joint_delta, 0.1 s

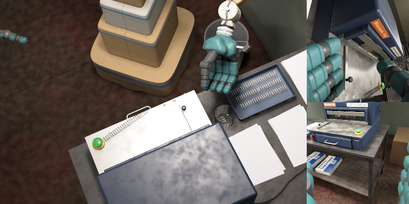R joints 36 31 59 104 -77 14, 679 -195 1029, 33 92 -21, 93 -36 -7, 156, tips 0 -96 181, 43 93 184, 14 93 184, -14 93 184, -43 93 184. L joints -26 80 107 -21 -14 -104, 525 589 1019, 94 7 -34, 34 -39 85, 60, tips 0 47 181, 43 -39 183, 14 -39 183, -14 -39 183, -43 -39 183. Torso joints 555. Camera 1274 831 2677, -34 -23 -91, -37 92 -10

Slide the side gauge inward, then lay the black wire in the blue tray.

R500500499500500500500 L533419535556392479492t500493499i500505500m500505500r500505500l500505500
